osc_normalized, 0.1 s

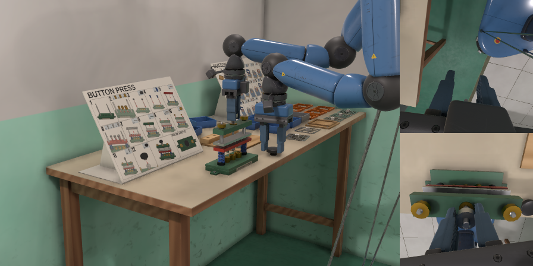R 533 -1 169, 0 0 -100, 19 -98 0, 27. L 325 145 132, 0 0 -100, -100 -7 0, 37. Base. Camera -223 1343 502, 53 -81 -25, -83 -55 0

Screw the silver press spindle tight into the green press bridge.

[0.000, 0.000, 0.000, 0.000, 0.000, 0.000, 0.64, 0.000, 0.000, 0.000, 0.000, 0.000, 0.000, 0.22, 0.000, 0.000, 0.000]
